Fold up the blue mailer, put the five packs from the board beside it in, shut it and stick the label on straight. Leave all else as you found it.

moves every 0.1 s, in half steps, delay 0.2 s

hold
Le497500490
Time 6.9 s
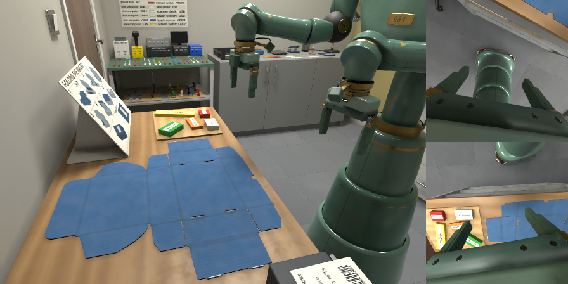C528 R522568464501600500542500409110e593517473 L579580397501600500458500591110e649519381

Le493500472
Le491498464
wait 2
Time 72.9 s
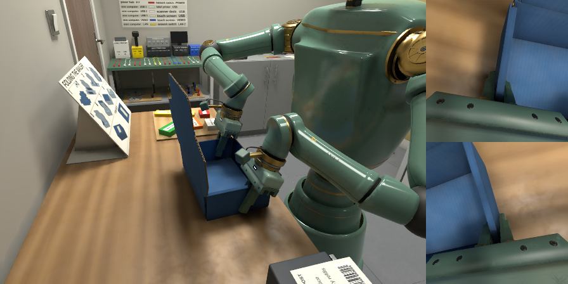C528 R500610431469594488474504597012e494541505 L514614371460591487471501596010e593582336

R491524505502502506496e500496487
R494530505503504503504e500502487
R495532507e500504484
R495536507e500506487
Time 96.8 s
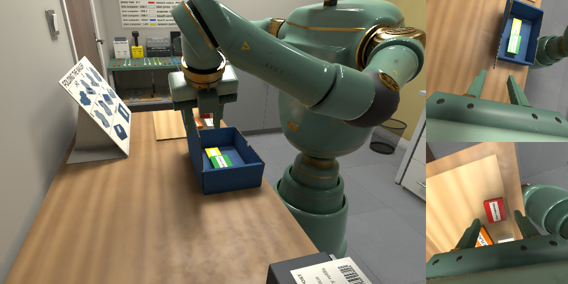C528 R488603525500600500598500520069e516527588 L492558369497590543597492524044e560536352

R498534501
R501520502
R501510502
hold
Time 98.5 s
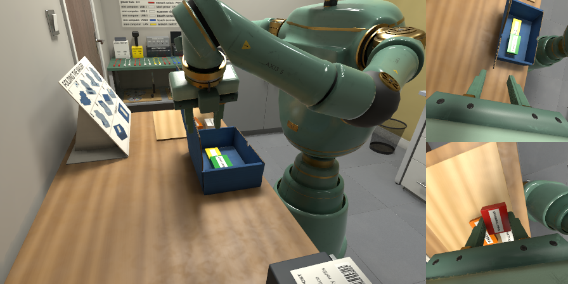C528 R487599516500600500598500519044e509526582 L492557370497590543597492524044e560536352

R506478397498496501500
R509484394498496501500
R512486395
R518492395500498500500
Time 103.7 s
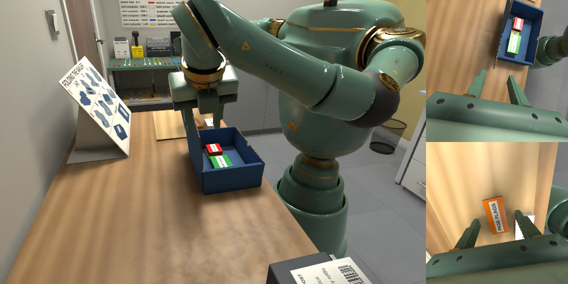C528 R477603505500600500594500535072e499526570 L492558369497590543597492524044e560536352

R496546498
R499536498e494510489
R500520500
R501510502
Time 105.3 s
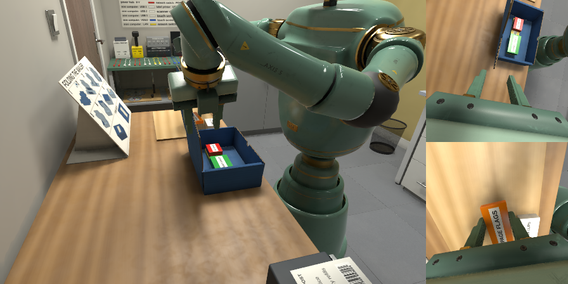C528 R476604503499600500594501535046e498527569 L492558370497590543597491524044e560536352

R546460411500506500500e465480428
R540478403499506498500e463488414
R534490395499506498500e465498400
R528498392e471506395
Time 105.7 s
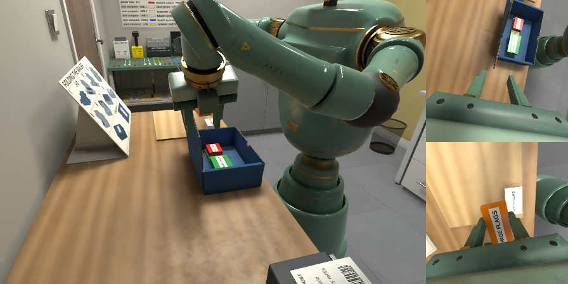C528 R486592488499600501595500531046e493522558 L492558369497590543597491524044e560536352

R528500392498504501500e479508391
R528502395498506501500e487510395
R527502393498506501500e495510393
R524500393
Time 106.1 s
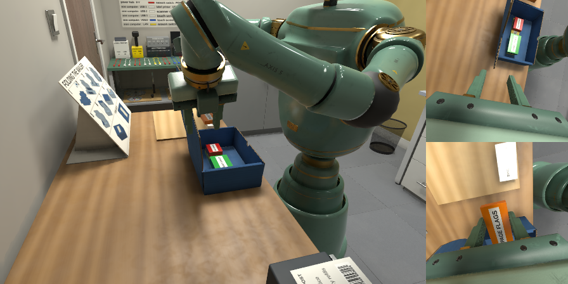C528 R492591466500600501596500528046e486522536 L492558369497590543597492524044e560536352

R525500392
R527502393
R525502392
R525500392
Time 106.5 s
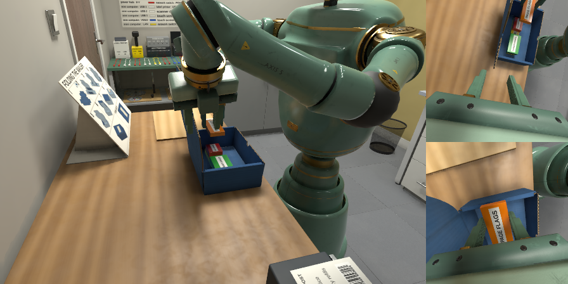C528 R497591443500600501597500525046e487523513 L492558369497590543597492524044e560536352

R524500400
R515500436
hold
hold
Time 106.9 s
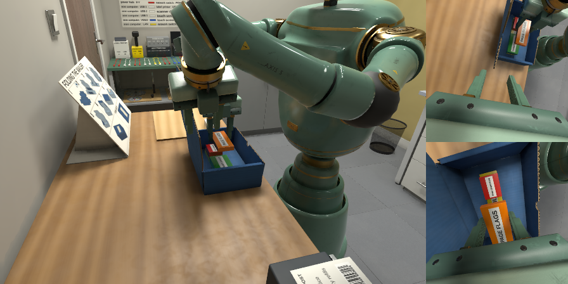C528 R503592421500600501597499525046e494525491 L492558369497590543597491524044e560536352

hold
hold
hold
R500534500
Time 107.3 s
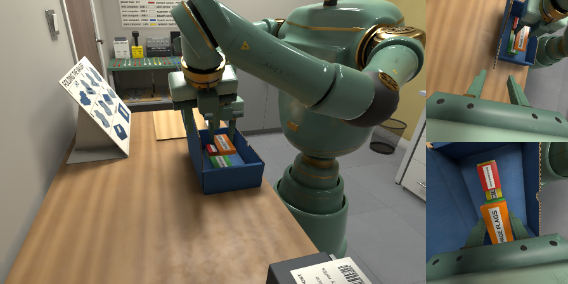C528 R503592418500600500597500525046e495526489 L492558370497590543597492524044e560536352

R500568500
R500566500
R500538500
R501520502
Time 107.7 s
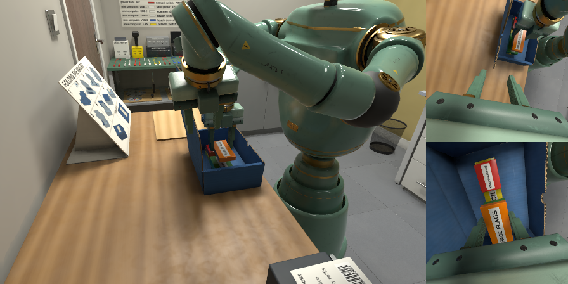C528 R503599418500600501597500525046e495530488 L492558369497590543597492524044e560536352

R501510502500500500515
R501504502500500500510
hold
hold
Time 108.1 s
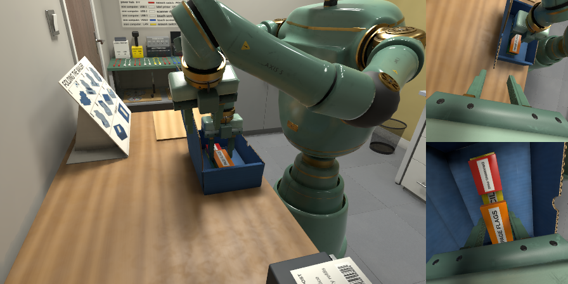C528 R503605418500600500597500525048e496534488 L492557369497590543597492524044e560536352

R501490502
R499454506
R497420515500500500513
R489430547
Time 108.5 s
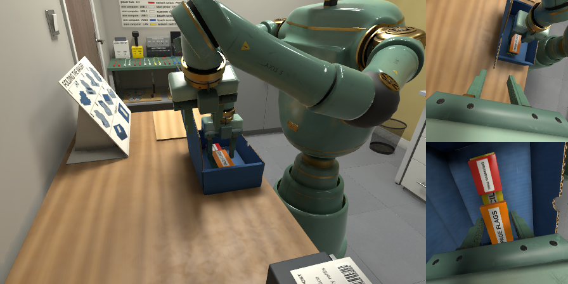C528 R503605418500600500597500525056e496534488 L492558369497590543597491524044e560536352

R483460584
R478484603
R476494607
R477498609
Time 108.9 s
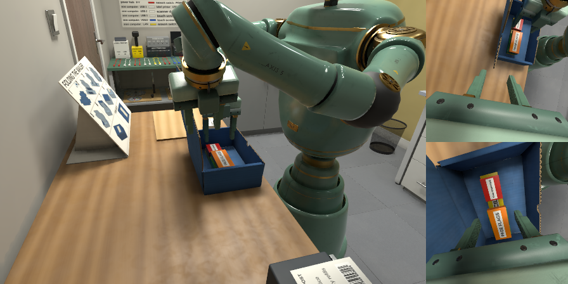C528 R501592427499600500597501525069e491525498 L492558369497590543597492524044e560536352

R477500609
R477500611
R477498609502498499500
R480498599502490499500
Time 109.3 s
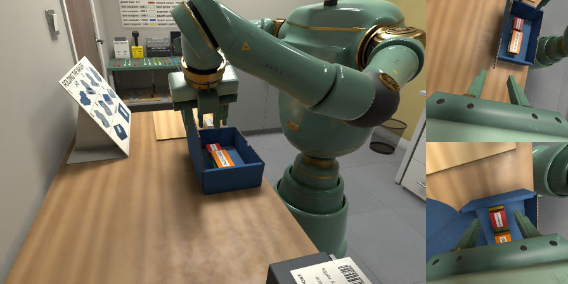C528 R496591450499600500597501525069e486524520 L492558369497590543597491524044e560536352

R481500588502476499500
R486500568502454499500e513480564
R490500552502434499500
R493498536503426500500
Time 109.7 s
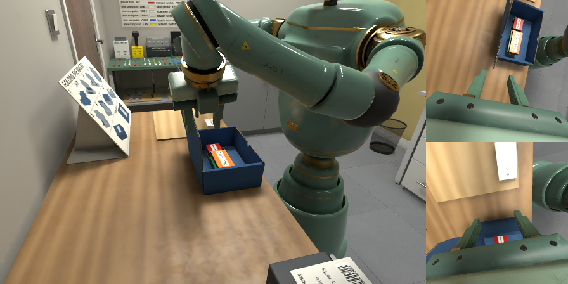C528 R492591470500600499594501533069e487522542 L492558369497590543597492524044e560536352

R494498528503424500500
R496498524502424499500
R496498524500424500500
R495500525500424500500
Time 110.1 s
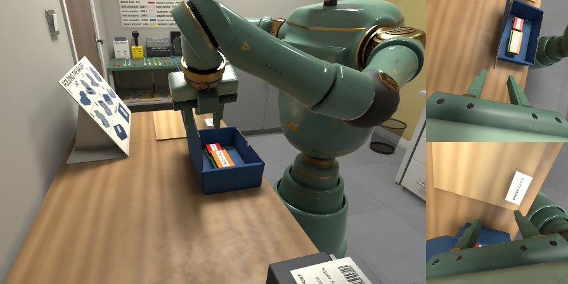C528 R490591479500600500566500575069e489518549 L492558369497590543597492524044e560536352

R495500525500424500500
R496498527500424500500
R497498525500424500500e511480520
R497502525502424499500
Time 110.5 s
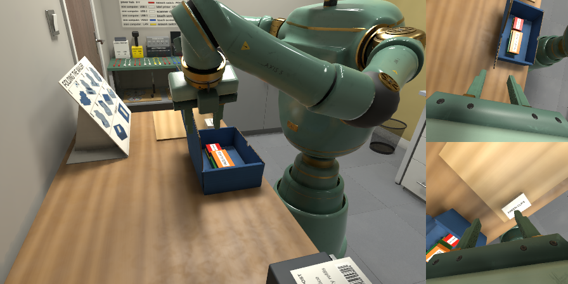C528 R489591484500600500516500599069e491516554 L492558369497590543597492524044e560536352

R498506523502424499500
R501510520500424500500
R505516516500424500500
R509518514500424500500
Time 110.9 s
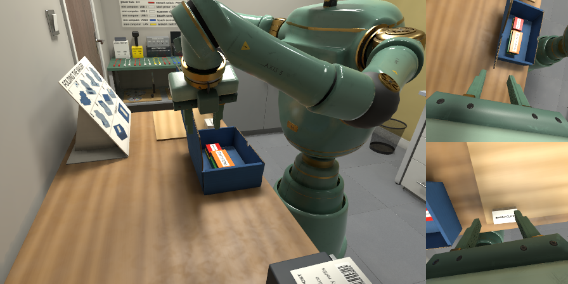C528 R488592489500600500461500592069e493513558 L492558369497590543597491524044e560536352

R509520508500424500500
R511520507500424500500
R513520507500424500500e499496496
R515518509500426500500
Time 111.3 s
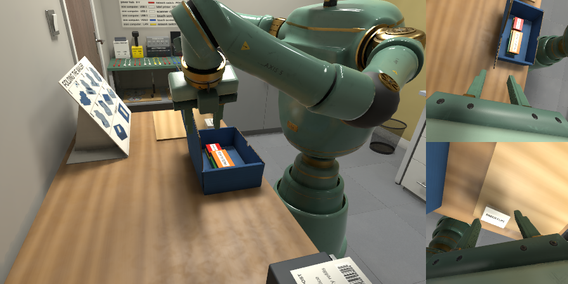C528 R489595492500600500418500557069e494513559 L492558369497590543597492524044e560536352

R518518509500426500500e501508504
R526520513500430500500e502516509
R531520516500442500500e503518510
R523514512500466500500e503514510
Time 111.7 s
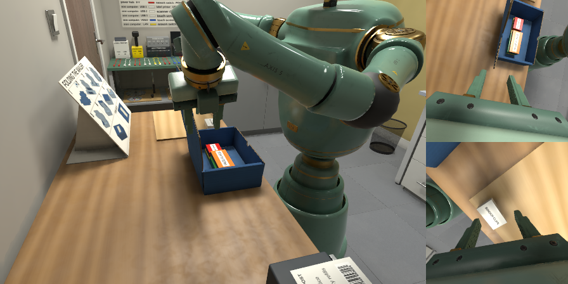C528 R492600493500600500400500505069e494514559 L492558369497590543597492524044e560536352

R509504505500488500500e502508506
hold
hold
R497524503
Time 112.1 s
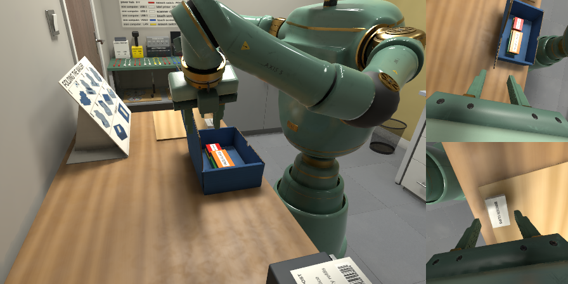C528 R496603496499600500403499477069e495516561 L492558369497590543597492524044e560536352

R497548505e495534497
R498548504e496544498
R500534500
R502520499
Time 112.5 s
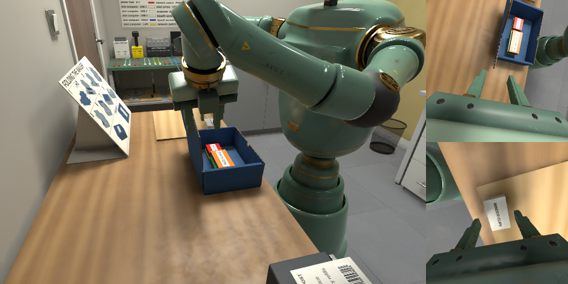C528 R496608496500600500403500477069e494520561 L492558369497590543597492524044e560536352

R500510500
hold
R501500502
R503500500500500500464
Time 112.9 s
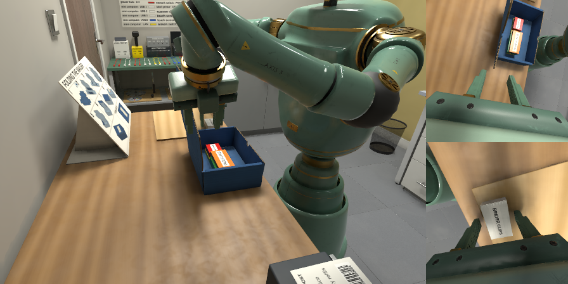C528 R496613496500600500403500477069e493524560 L492558369497590543597492524044e560536352

hold
R500498500
hold
R500492500
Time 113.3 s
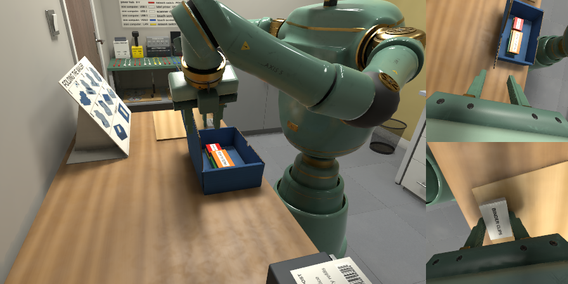C528 R496613496500600500403500477044e493524560 L492558369497590543597492524044e560536352

R497456500
R491416495
R474404480
R458416464
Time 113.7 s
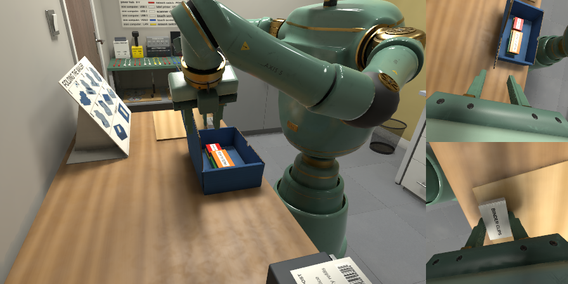C528 R495610496499600500403499478044e494522561 L492558369497590543597491524044e560536352

R465442435502498499500
R485464412
R506484400
R519494397498498501500
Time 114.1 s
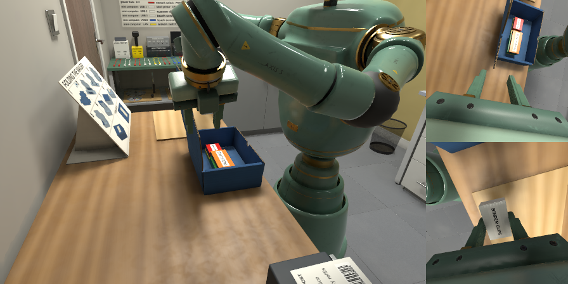C528 R489593488500600500403500477044e493514556 L492558370497590543597492524044e560536352

R526500396
R525502395
R525502395498498501500
R527500393
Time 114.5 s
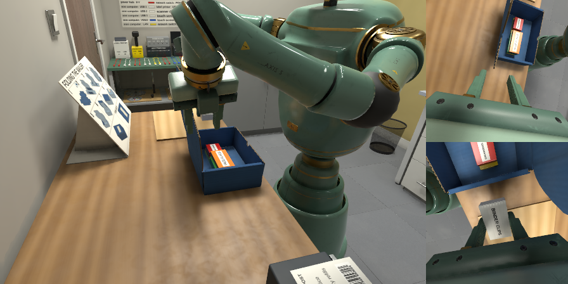C528 R491591467500600501403500476044e487513535 L492558369497590543597492524044e560536352

R526500396
R524502403
R516500438
R507500477
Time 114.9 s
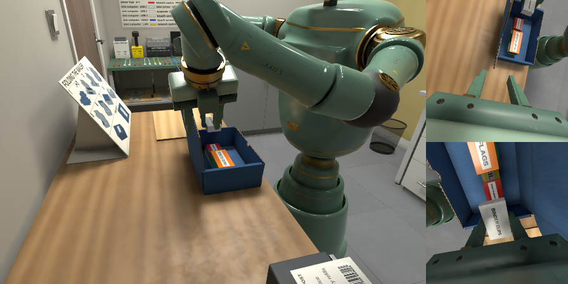C528 R497591444500600501403500475044e488515513 L492558369497590543597492524044e560536352

hold
hold
hold
hold
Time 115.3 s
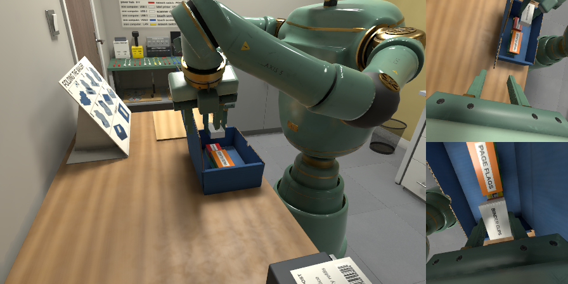C528 R499592436500600500403500475044e489516505 L492558370497590543597492524044e560536352

R501536502
R501570502
R500568500
R500542500
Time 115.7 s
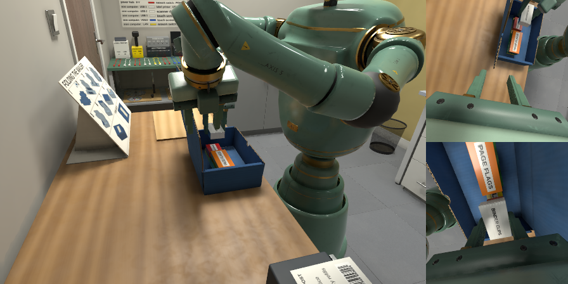C528 R499594436500600500403500475044e489518505 L492557369497590543597492524044e560536352

R501520502
R501510502500500500514
R500504500500500500510
hold
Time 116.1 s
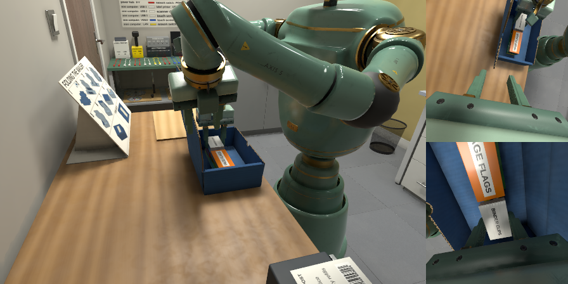C528 R499605436500600500403500475044e489525503 L492558369497590543597492524044e560536352

hold
R501490502
R501450502
R501410504500500500490
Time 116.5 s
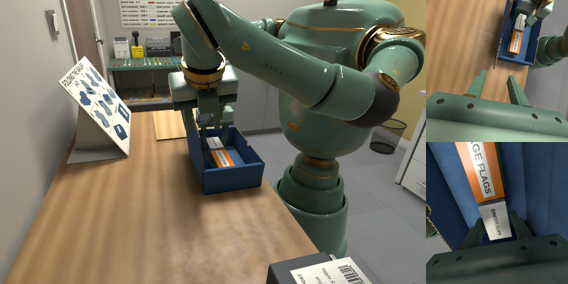C528 R498606436500600500403500475054e489525503 L492558369497590543597492524044e560536352

R498394520
R496402542497500497500
R491424572493500495500
R488442593489500493500
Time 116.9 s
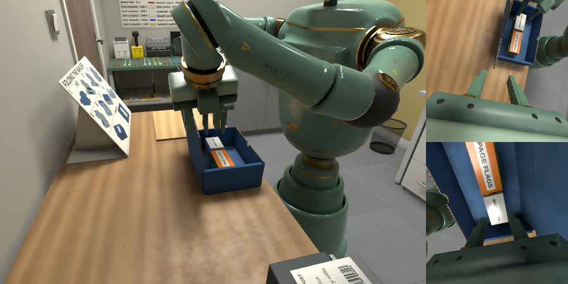C528 R498590438500600500403500475044e489515507 L492558369497590543597491524044e560536352

R485452602488502492500
R481452600487502490500
R467450589488500489500
R448446573488500489500
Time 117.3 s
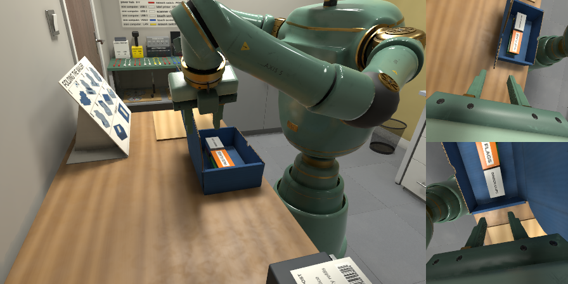C528 R496577455503600493403501475044e488509530 L492558369497590543597491524044e560536352

R428446538490500490500
R413446507488500492500
R404450483489500493500
R409456476492502494500
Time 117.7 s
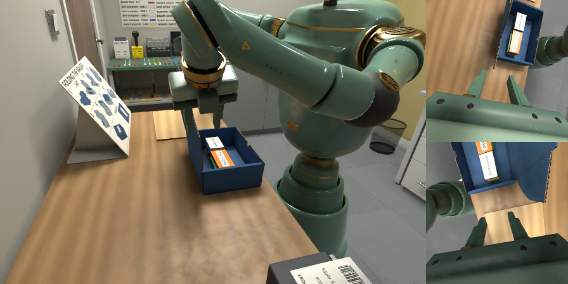C528 R485566470510598483403506475044e492508550 L492557370497590543597492524044e560536352

R442474483
R479490494498500501500
hold
hold
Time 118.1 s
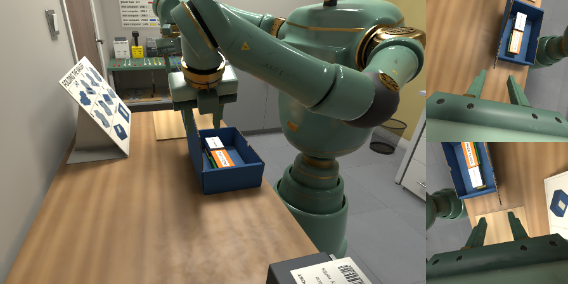C528 R468557466515596477404510475044e490506544 L492558369497590543597491524044e560536352

R506520482 L497518518e503508500
R509538464 L493538536e503524503
R512548454e489516465 L491548546e496532508
R512544457 L491544543
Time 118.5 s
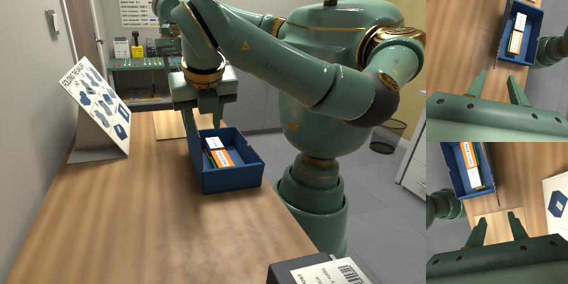C528 R468557466514596477404508475044e490507543 L492558370497590543597492524044e560537352

R510530471 L494530531
R507514487498500501460 L498514517500498500460
R503504495500500500460 L501504507500498500460
R502500499500500500460 L503500503500500500463
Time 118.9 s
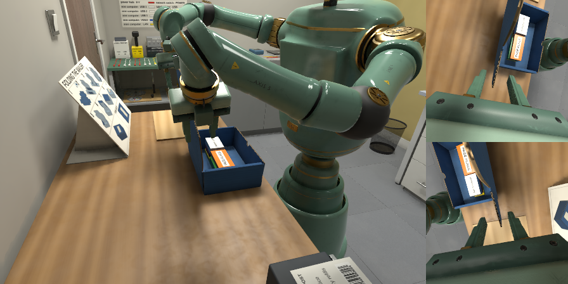C528 R470568457515596478404509475044e488510536 L490568379497590543597491524044e560543354

R500500500500500500488
hold
hold
R504498502500504500500 L503498500500496500500
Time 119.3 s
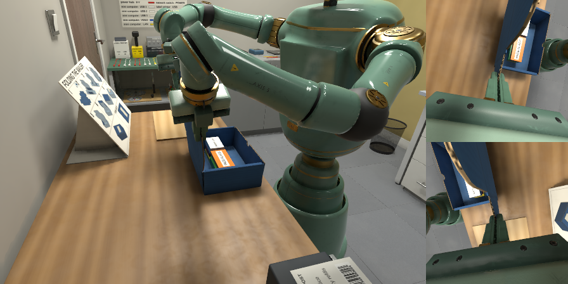C528 R470568456514596478404509475002e488510536 L490568380497590543596491525002e560543354

R510498502500524500500 L508498504500478500500
R514498501503546500500 L513498507497454500500
R515498496504562502500 L513498510496438498500
R511498491504572502500 L506496513496430498500
R504498486505576503500 L498498517494426499500e524506485
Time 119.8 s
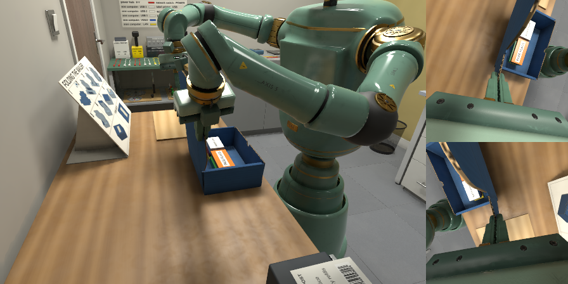C528 R472568456510597477401508492002e488510538 L491568380490591540591492541002e564545351

R500498482505576506500 L492498519494426502500
R498500476502576509500 L486498521494426505500
R497500474500574510500 L483500524495426507500
R494502471500574510500 L482502525496426508500
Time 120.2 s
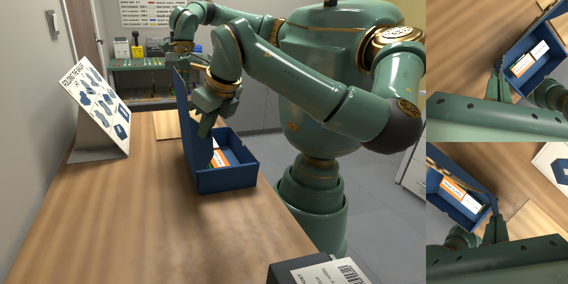C528 R473568454495598479411505544002e488508536 L491568383472592526557495582002e570546348

R492502468498574510500 L476502525496426508500
R489502465498574510500 L473502524498428510500e458488524
R487502465496572511500 L472504526500428510500e453488531
R489504468494564512500 L475504523500436513500e457490530
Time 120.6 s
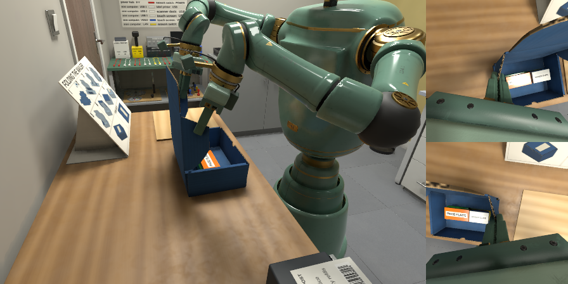C528 R472568449479597487448500585002e488506527 L487568387458591502504500600002e567543349

R494504474493552513514 L481506518500448513500
R497502484495528509506 L490504513500472510500
R499500493498508504500
hold
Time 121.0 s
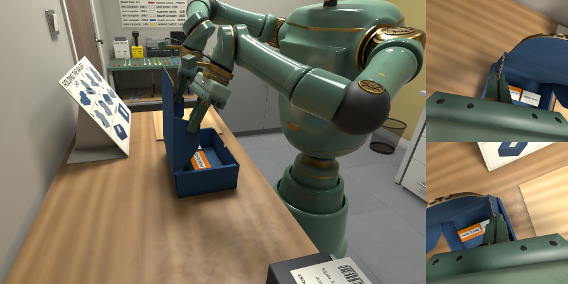C528 R469569443467594497494501600004e489505516 L482569391455587480457499590002e558540354

R502500499498498501503
R507502497491498505500 L507504505498498507500
R516506495479494509511 L513508507497498515500
R523508494464474509500 L519512508495498519500
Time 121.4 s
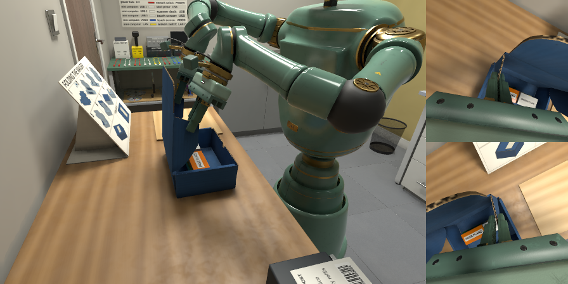C528 R469569442465594497497502600009e489505515 L482569391455587478454498589002e558540355

R527508496451454506510 L522514508495500519500
R531510500442440501500e496580640 L523516509495500522500
R535510502435434496507e513596649 L523520509495500525500
R538508505428442491500e531604640 L525522508494500528500
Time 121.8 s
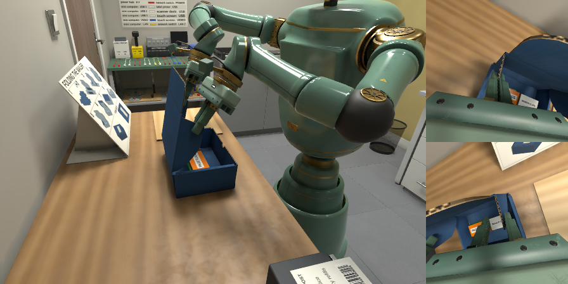C528 R473571441463588469480525595031e487512529 L485571393443578474453495588002e562544353

R535510508427454487500e541596614 L525524508494502528500
R528510509439466488500e539576579 L522524505495502522500
R519510508451476494500e532564549 L518522506497500518500
R513512507459480497500e532574533 L517520505497500518500
